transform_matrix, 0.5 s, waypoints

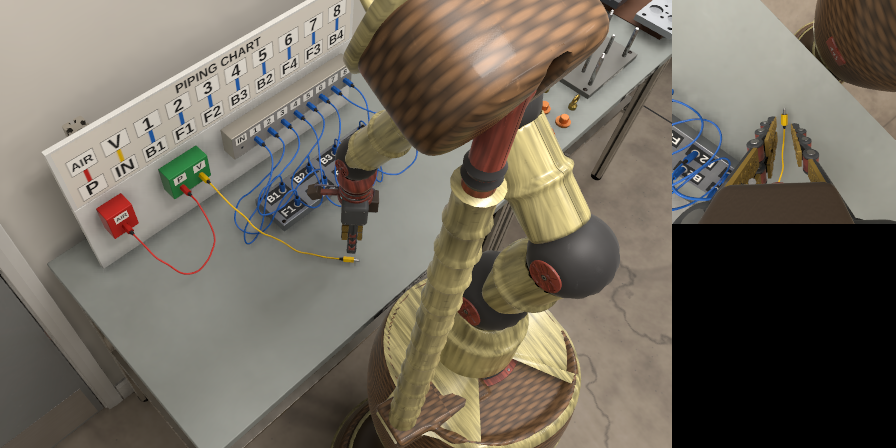R 367 52 88, 0 -1 -100, -85 53 -1, 23. Base. Camera -272 497 1287, 48 -30 -83, -50 -86 2
matrix: -0.530 -0.848 0.004 0.367 -0.848 0.530 -0.006 0.052 0.003 -0.006 -1.000 0.088; gripper: 0.023
base: 0.000 0.000 0.000

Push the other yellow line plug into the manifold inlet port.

matrix: -0.552 -0.834 -0.004 0.373 -0.834 0.552 -0.004 0.060 0.006 0.002 -1.000 0.065
